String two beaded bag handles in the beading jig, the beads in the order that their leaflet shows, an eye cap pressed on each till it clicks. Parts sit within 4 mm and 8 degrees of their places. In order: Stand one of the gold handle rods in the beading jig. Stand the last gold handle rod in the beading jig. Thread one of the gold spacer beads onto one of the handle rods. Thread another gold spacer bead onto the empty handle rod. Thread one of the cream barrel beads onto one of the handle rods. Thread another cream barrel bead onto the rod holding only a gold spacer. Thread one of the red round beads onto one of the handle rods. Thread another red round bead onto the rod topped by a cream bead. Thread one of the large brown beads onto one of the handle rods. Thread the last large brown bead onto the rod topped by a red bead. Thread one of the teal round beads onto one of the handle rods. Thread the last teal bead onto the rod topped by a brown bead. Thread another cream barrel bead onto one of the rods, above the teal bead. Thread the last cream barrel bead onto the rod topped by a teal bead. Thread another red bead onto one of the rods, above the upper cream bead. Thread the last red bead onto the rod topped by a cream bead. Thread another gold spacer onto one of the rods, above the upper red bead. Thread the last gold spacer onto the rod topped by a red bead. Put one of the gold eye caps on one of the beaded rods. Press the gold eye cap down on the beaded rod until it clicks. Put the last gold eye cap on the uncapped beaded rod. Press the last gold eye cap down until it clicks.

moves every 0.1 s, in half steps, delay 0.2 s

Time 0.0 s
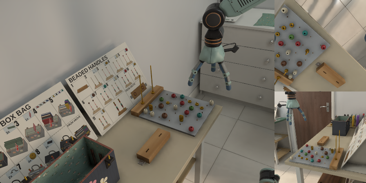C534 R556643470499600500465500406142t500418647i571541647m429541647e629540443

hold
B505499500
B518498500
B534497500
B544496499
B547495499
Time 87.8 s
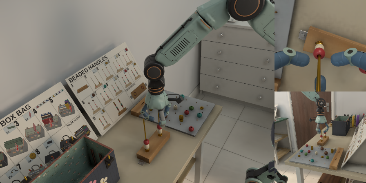C534 R502678454500600500429500430036t500474632i523513633m478513633e572563450

R500426500500506500500
R501408502500508500500
R505408509500512500500
R512436542500514500500
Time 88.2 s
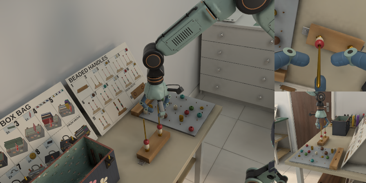C534 R502662454500600500426500433036t500474632i523513633m478513633e578556450

R516476574499514498500
R517520585499512498500
R517554578502512499500
R516574566502514499500
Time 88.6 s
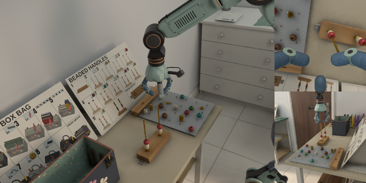C534 R506658470500600500419500442036t500474632i523513633m478513633e582554455

R513584556500514500500
R510590551500512500500
R509590547502512499500
R509584541502512501500
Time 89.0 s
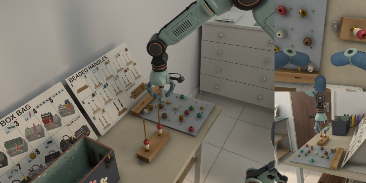C534 R508674481501600499414500449036t500474632i523513633m478513633e576561462

R508578531501510502500
R505558519
R502534506
R500514500
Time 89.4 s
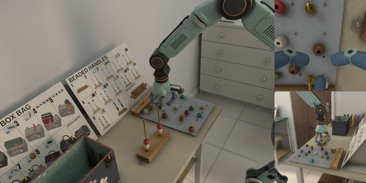C534 R509691489501600500410500456036t500474632i523513633m478513633e570569467

hold
R500500500
hold
R500502500
R502508499
R502518499
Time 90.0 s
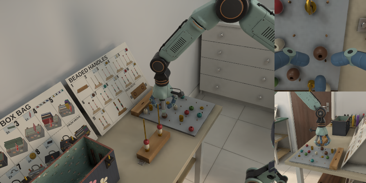C534 R509693488500600500410500455036t500474632i523513633m478513633e570570467

R500530500
R500536500
R500532500
R500520500
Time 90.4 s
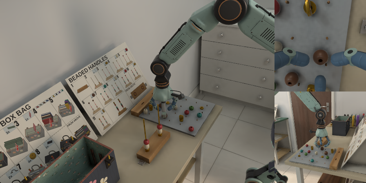C534 R510698488500600500410500455036t500474632i523513633m478513633e567573468

R500510500
hold
hold
Rt500506500i495498500m504497500
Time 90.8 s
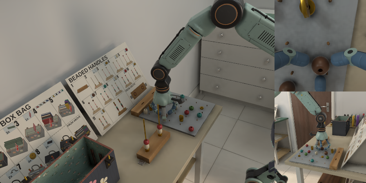C534 R510702488500600500410500455036t500474632i523513633m478513633e566575469

hold
Ri495498500m504497500
Rt500503500i495497500m505498500
Rt500502500i496497500m505498500
Rt500503500i496497500m505498500
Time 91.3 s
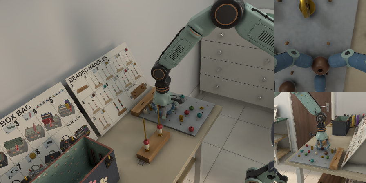C534 R510701488500600500410500455026t500479632i518511633m481510633e566575469

Rt500499500i498499499m501499499
Rt500501498i496498496m503498497
hold
Ri497498498
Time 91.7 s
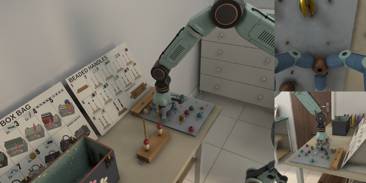C534 R510701488500600500410500455022t500480633i516509633m484509633e566575469

R500498500
R500488500m502499499
R499474498i498499499m501499499
R499452496
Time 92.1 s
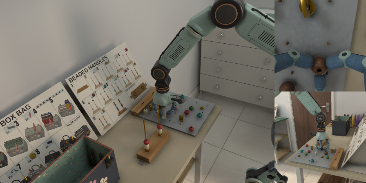C534 R510700488500600500410500455021t500480632i516509632m484509632e567574468

R496428493
R492416479
R487408466
R483408459
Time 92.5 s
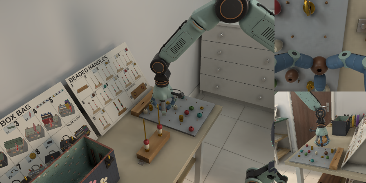C534 R509689487500600500410500456022t500480632i515509632m484509632e572566465

R482412457i498498499
R481410453m502499499
R481414453
R477420446
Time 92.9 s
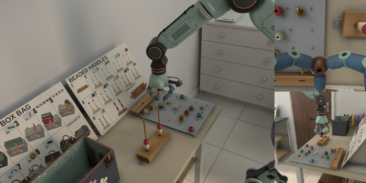C534 R505668478500600500410500456022t500480632i515509632m484509632e578558459

R472430437
R467448424
R464468414
R462488407
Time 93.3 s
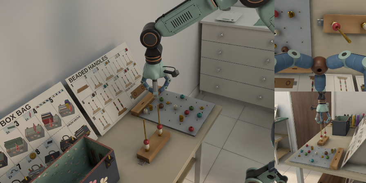C534 R500651465500600500410500455022t500480632i515509632m484509632e580555452

R460504407
R462510415500500500500
R469510425
R479508448
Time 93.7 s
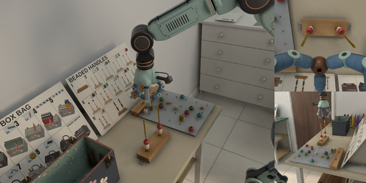C534 R492649444500600500410501455022t500480632i515509632m484509632e574560445

R487504468
R494502487
hold
hold
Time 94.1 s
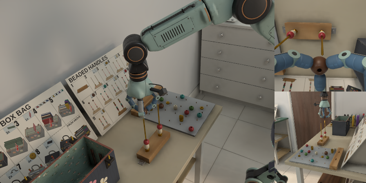C534 R488651434501600500410501456022t500480632i515509632m484509632e571563441

Ri498497498m502498499
R500502500
R498512501
R498524499
R498530499
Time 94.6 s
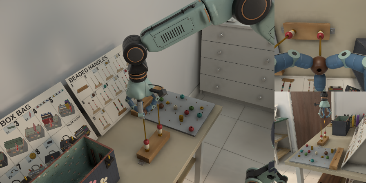C534 R488652434500600500410500455022t500479632i516508632m484508632e571563441

R500534500
R501548502
R500564500
R500576500
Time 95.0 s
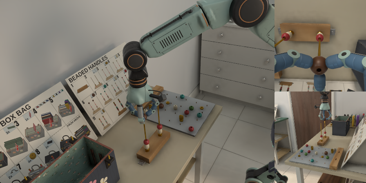C534 R488660434500600500410500455022t500479632i516508632m484508632e569566441

R500580500
R498564501
R500544500
R502522499
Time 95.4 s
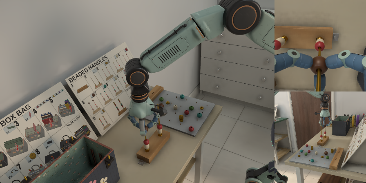C534 R488675434501600500410501455022t500479632i516508632m484508632e564572441

hold
hold
hold
Ri499498499m501499500
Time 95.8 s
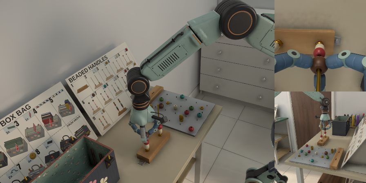C534 R488679434500600500410500455022t500479632i516508632m484508632e563573441

Rt500501500i500499500m500499500
Rt500499500i501501500m499501500
Rt500497500i503502500m497502500
Rt500494500i504503500m495503500
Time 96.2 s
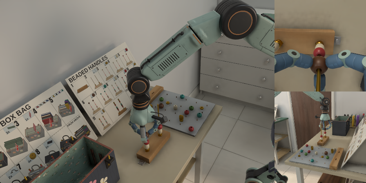C534 R488679434500600500410500455022t500479632i516508632m484508632e563573441

Rt500496500i506504500m495503500
Rm496503500
hold
hold
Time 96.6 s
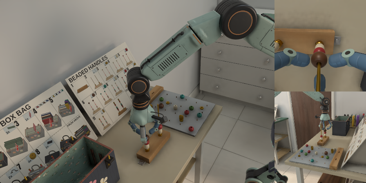C534 R488679434500600500410500455034t500474632i522512632m478512632e563573441

hold
R500498500
R500486500
R500470500
R500442500500502500500
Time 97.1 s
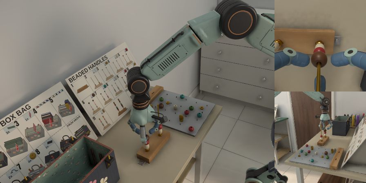C534 R488678434500600500410500455036t500474632i523513632m478513632e564572441

R501416502500504500500
R503402510500506500500
R506406523499508498500
R515438556499508498500
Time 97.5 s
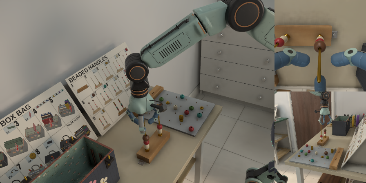C534 R488658435500600500409500459036t500474632i523513632m478513632e569565441

R526480588500508500500
R529508604500508500500
R528524602501508498500
R527540600501508498500
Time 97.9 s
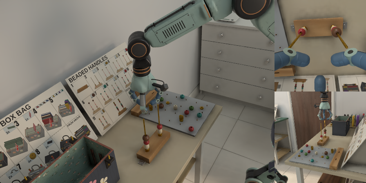C534 R492653452500600500407500464036t500474632i523513632m478513632e574560449

R526548595500508500500
R525556593500508500500
R525560591502508499500
R524562589502510501500
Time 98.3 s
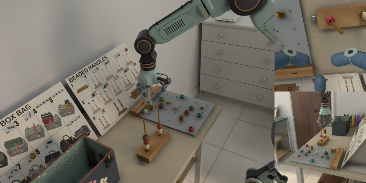C534 R499666476501600499405501470036t500474632i523513632m478513632e574562458

R524560587501510502500
R524560589500508500500
R524560587502508499500
R522562579502508499500
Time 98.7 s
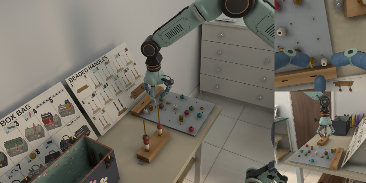C534 R504679496501600499403500477036t500474632i523513632m478513632e572568468

R517558564
R511548541501502502500
R505536517
R501518502
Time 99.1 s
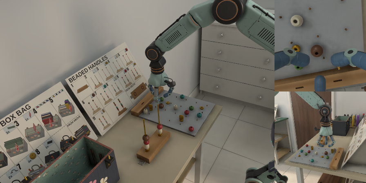C534 R507690507500600499402500480036t500474632i523513632m478513632e570575476

R499504498502500499500
hold
hold
R500510500
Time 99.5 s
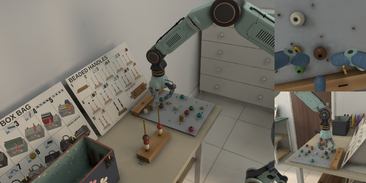C534 R507692508500600500402500480036t500474632i523513632m478513632e569576477

R501520498
R499530498
R500536500
R500532500
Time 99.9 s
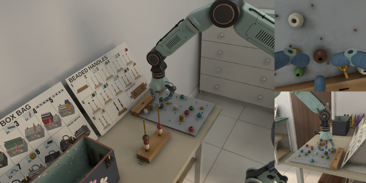C534 R507696507501600500402501480036t500474632i523513632m478513632e568579477

R500522500
R500510500
hold
hold
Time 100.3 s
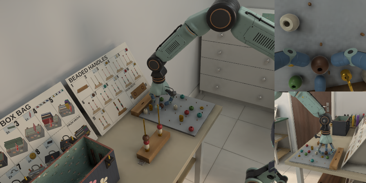C534 R507701508501600500402501480036t500474632i523513632m478513632e566582478

Rt500506500i496498500m504498500
hold
hold
Rt500503500i496498500m504498500
Ri496498500m504498500
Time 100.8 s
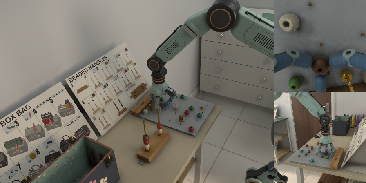C534 R507701508500600500402500480027t500480632i519511632m481511632e566582478

Rt500502500i496498500m504498500
Rt500503500i498499500m504498500
Rt500499500i499499499m501499499
Rt500501499i496498498m503498498
R500502500i497498498
